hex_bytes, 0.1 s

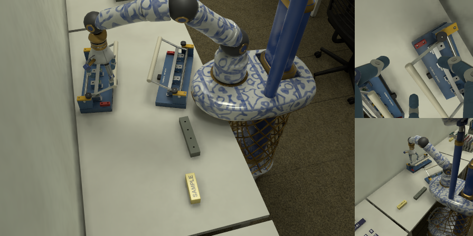R -293 943 972, -3 100 1, -56 -2 83, 87, tips 0 -52 147, 44 26 147, -45 26 147. Base. Camera 1158, 0 78 62, 100 0 0

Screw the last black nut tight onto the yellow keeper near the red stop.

80080080080080080060C800800800800800800800800800800800800
